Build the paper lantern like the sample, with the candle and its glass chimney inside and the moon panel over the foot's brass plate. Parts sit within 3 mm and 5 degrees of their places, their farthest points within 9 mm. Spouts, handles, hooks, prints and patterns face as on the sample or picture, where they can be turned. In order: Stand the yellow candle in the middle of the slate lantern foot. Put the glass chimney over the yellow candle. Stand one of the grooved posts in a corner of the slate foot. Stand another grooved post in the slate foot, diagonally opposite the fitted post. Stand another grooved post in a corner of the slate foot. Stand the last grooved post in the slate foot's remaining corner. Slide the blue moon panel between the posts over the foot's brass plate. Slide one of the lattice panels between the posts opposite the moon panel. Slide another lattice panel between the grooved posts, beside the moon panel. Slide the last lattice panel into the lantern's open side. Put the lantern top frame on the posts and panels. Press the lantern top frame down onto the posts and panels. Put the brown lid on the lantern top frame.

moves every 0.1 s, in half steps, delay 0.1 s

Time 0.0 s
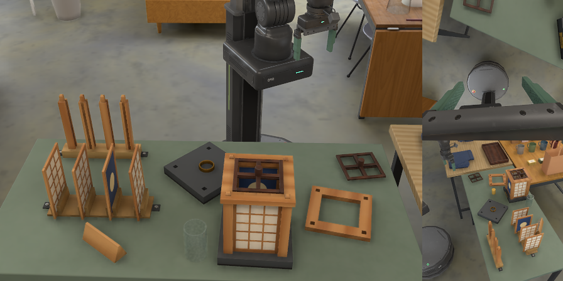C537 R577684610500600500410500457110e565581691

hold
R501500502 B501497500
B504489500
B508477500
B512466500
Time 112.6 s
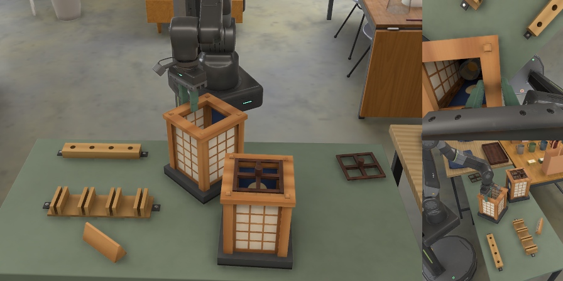C537 R483701563502600500434501575042e503582631

hold
hold
hold
R501472497498500501460
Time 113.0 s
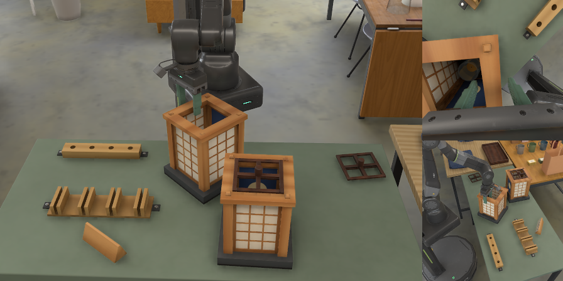C537 R483701563501600501434500575057e503582630

R505446490
R511446460
R518462426
R524478405
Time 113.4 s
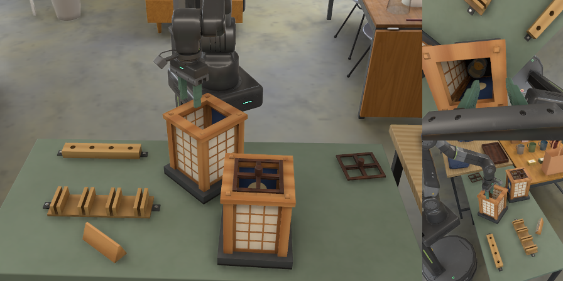C537 R484692557500600500434500575038e504582633

R527488402
R526498404
R524504411
R518514432
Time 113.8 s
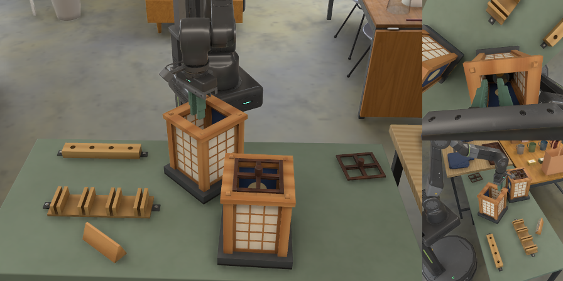C537 R490690536500600500434500575017e505586617

R511522454
R505520479
R503516497
R501516504
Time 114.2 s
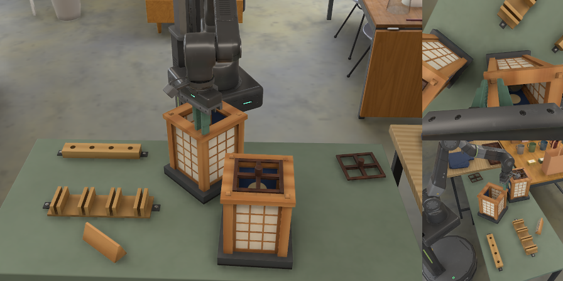C537 R492695527500600500434500576017e506591607

R501520504
R501522502
R501524502
R501522504
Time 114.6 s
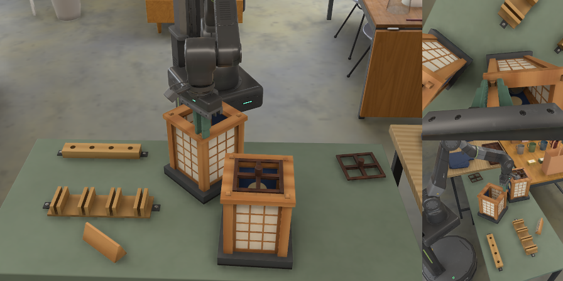C537 R492697527500600500434500575017e506592605

hold
hold
R503494503500500500526
R515468505500498500500
R547454513
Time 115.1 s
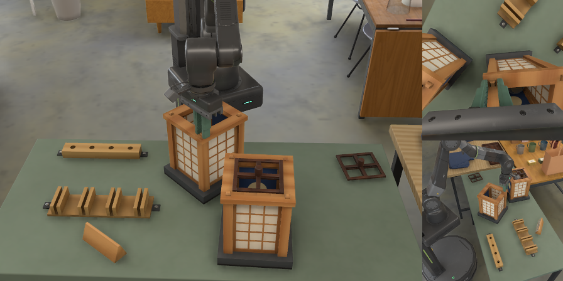C537 R493697527500600501434500575017e506592605

R580460523500496500500
R598478525500496500500
R602492526500496500500
R602502526499496498500
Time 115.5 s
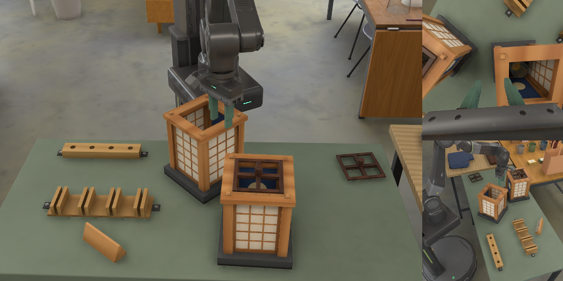C537 R508690530500600500432500574043e512589612

R600510524499496498500
R597524523500496500500
R595538524500496500500
R591546523499496498500
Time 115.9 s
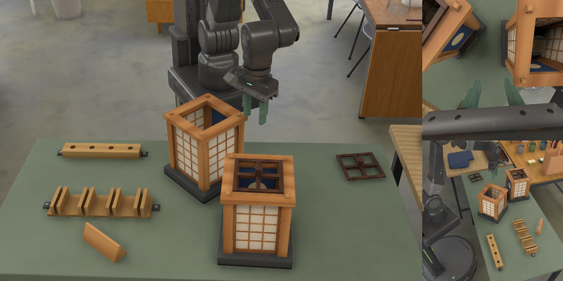C537 R530693535499600500430500572043e519588615

R590546521499496498500
R591548523
R591548523499496498500
R588548522
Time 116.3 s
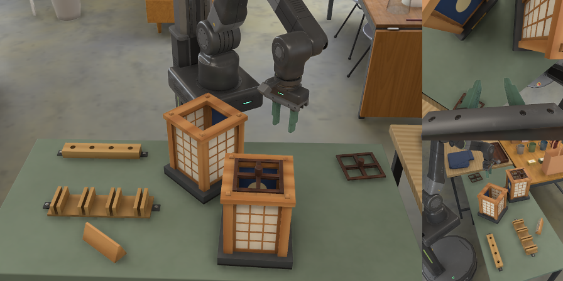C537 R550703540499600500428500570043e529591613

R588546522500496500500
R590546521500496500500
R590546521499496498500
R588548522499496498500
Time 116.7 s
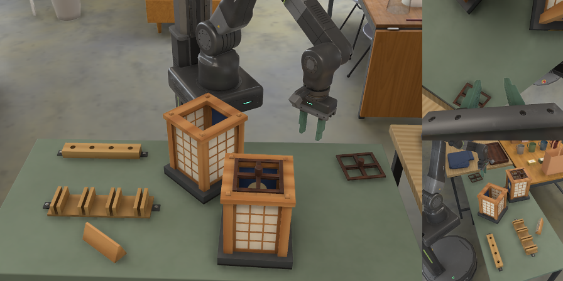C537 R570714545499600500426499568043e541596610

R588548522499496498500
R588546522501496497500
R588546522502496499500
R586546523500496500500
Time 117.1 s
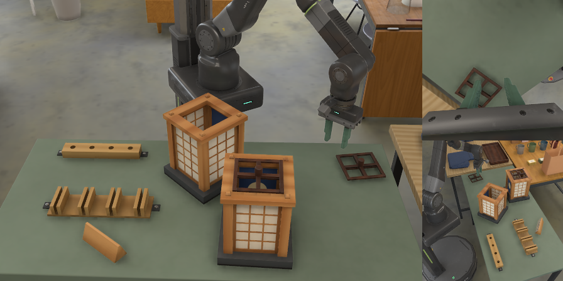C537 R590725550500600500424500565043e554604608

R582544522499496498500
R565534517
R546524511499498498500
R523512505
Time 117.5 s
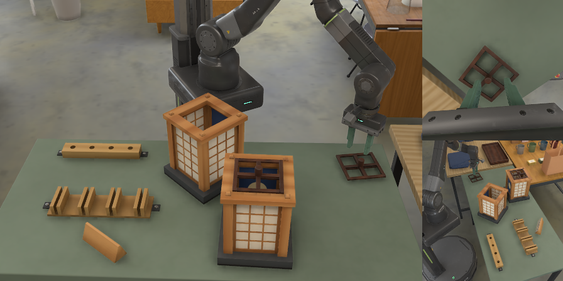C537 R607734554500600500423500563043e566612608

R505502502
hold
hold
hold
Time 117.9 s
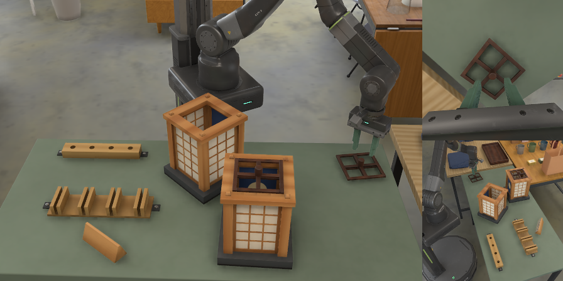C537 R611736555500600500422500563043e568614608

hold
hold
R496498499
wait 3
R498520501
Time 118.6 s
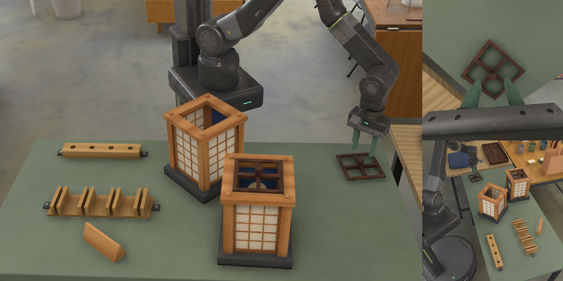C537 R610736555500600500422500563043e568614608

R497540499
R497548499
R498540501500500500469
R499526503
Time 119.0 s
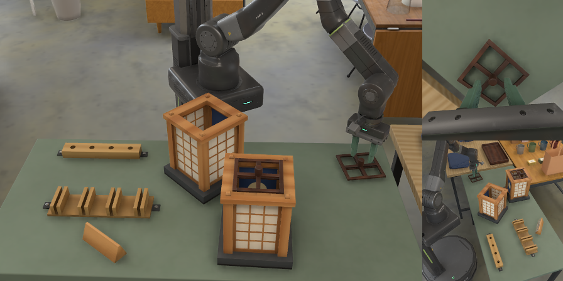C537 R610743554500600500422500563043e570618606

R498512501
hold
hold
hold
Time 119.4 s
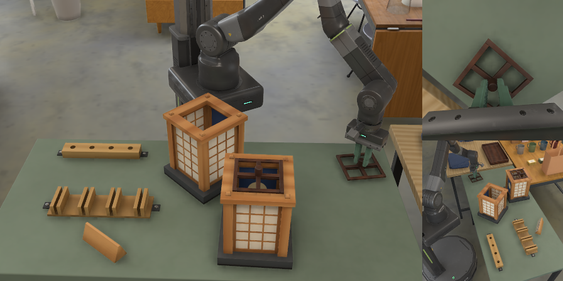C537 R610747554500600500422500563017e572620605

hold
R498498501500500500494
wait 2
R488470502500506500490
R475442502500512500500
R449428501500516500500
R429428497500518500500
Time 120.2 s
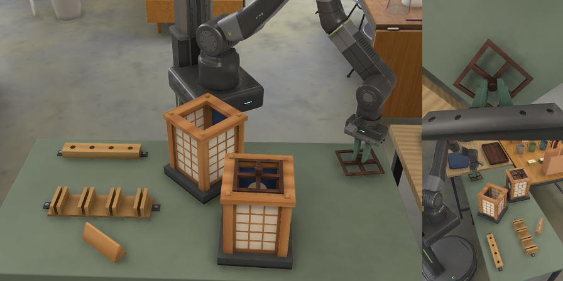C537 R608741554500600500425500566017e569616606

R418426497500520500500
R417428499500522500500
R417428499500520500500
R417428499500520500500
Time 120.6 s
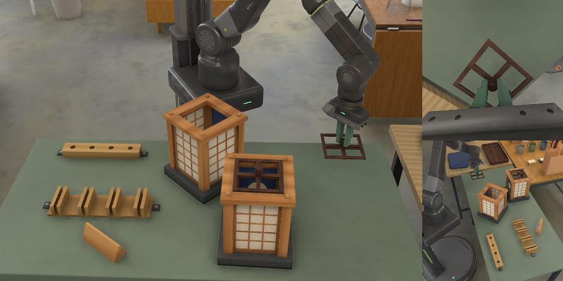C537 R592725554500600500436500577017e554603610

R415428500501520502500
R416430498501520502500
R416430498500520500500
R417430499500520500500
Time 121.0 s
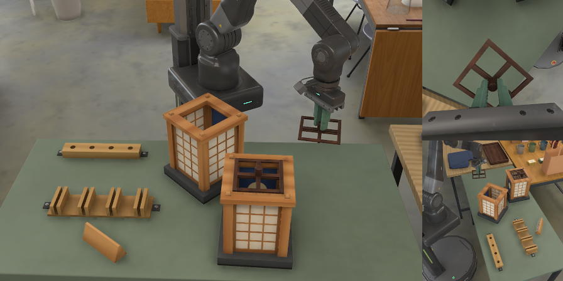C537 R574710553500600500448500586017e539593617

R418428501501520502500
R417430499501522502500
R415432498501522502500
R413438499500520500500
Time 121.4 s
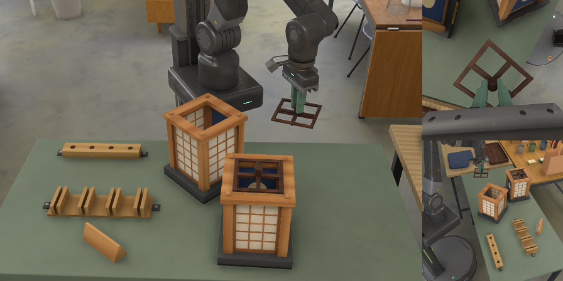C537 R556694552500600500463500593017e526586625

R406456499500520500500
R397478498501520502500
R393492497501520502500
R391498498499520503500
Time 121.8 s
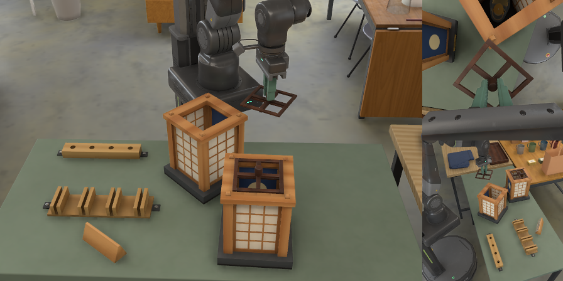C537 R535685552501600500478500598017e516583631

R392498500499520503500
R392498500500520500500
R395500497500520500500
R401502497501520502500
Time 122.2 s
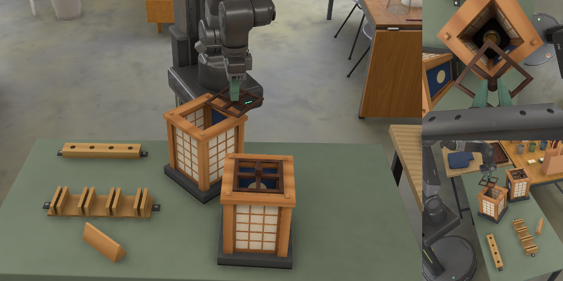C537 R511684551501600500493500600017e510582633

R425514499499516503500
R453524500499512503500
R479518501
R496506501500502500500
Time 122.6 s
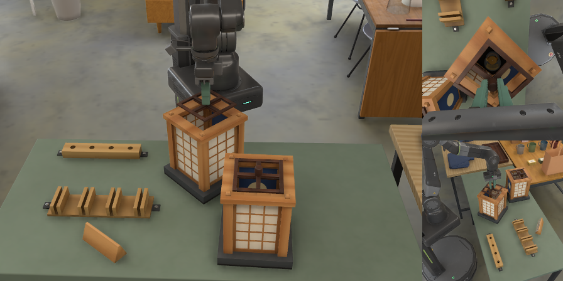C537 R494687550500600500506500600017e506582630

hold
R501498502
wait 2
R503500501
hold
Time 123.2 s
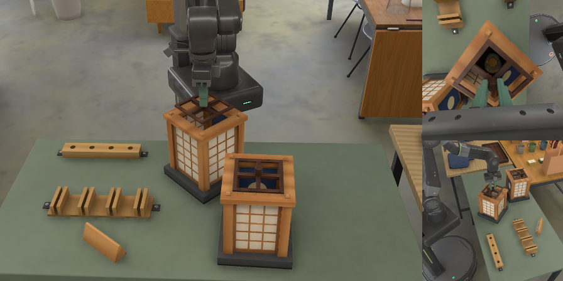C537 R493688550500600500507500600017e506583629

R503500503
hold
R501498502
hold
R501506502
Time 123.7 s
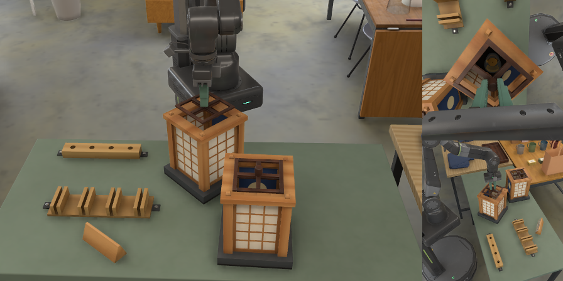C537 R494688550500600500507500600017e506583629

R503516501
R503522501
R501522502
R501516502
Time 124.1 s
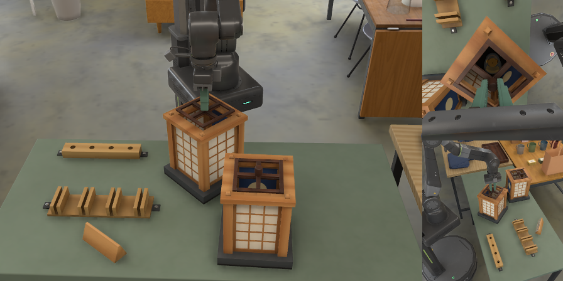C537 R494692550500600500507500600017e506583628

R501512502
hold
R501502502
hold
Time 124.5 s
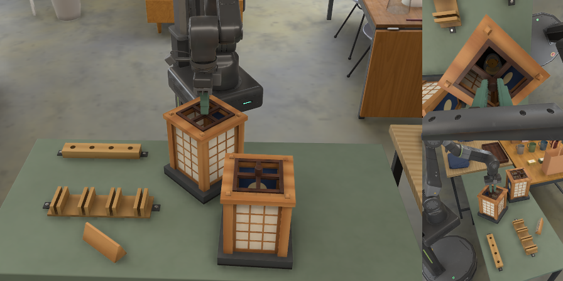C537 R494694550500600500507500600017e506583626

hold
R501500502500500500526
hold
hold
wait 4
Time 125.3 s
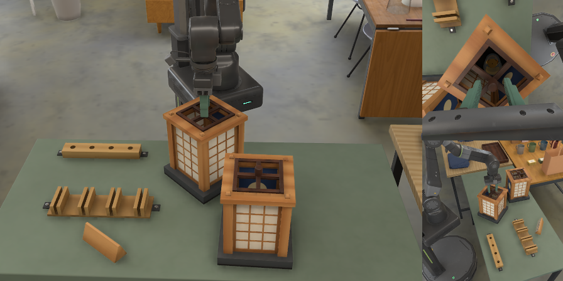C537 R494694550500600500507500600043e506584626

hold
R501476502
R499454503500500500540
R499436509500500500540
R500426517500500500540
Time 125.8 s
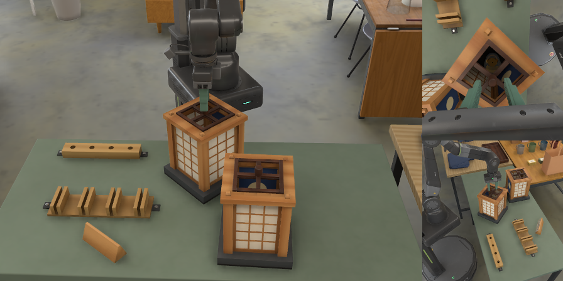C537 R494688550500600500507500600046e506583629

R501426527500500500540
R501434532500500500531
R499448528
R498462520
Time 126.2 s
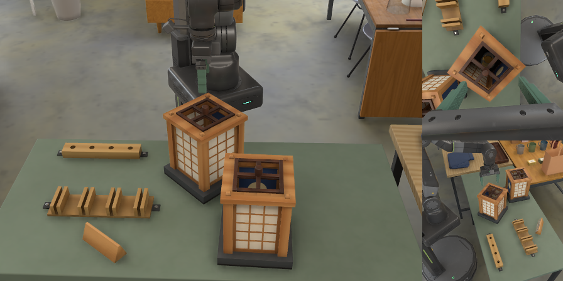C537 R494673556500600500507500600108e506580640

R500482511
R501496504
hold
hold
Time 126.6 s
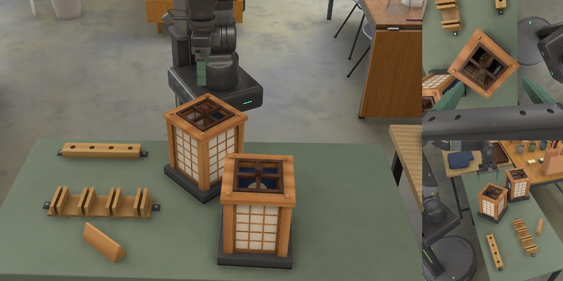C537 R494669558500600500507500600110e505580644

hold
hold
hold
hold
